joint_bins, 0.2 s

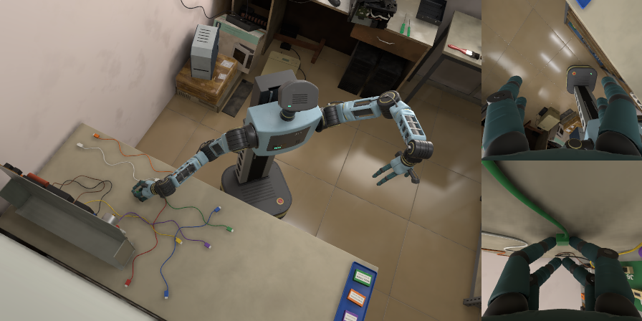R joints -26 13 67 103 -15 -78 -27, 32 -731 28, -39 -66 -65, 86 -51 1, 16, tips 18 -15 131, 19 18 132, -19 8 131, -19 -8 131. L joints 153 40 -129 74 -50 109 -66, 455 299 460, 0 0 -100, 0 -100 0, 112, tips 19 66 131, 19 -66 131, -19 -66 131, -19 66 131. Torso joints 644. Base. Camera 801 -591 1730, -41 22 -89, 32 94 8

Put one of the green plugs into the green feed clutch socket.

128 128 128 129 128 127 128 0 128 135 126 128 119 125 128 121 124 128 135 124 128 128 128 128 128 128 128 255 128 128 128 128 128 128 128 128 128 128 128 128 128 128 128 128
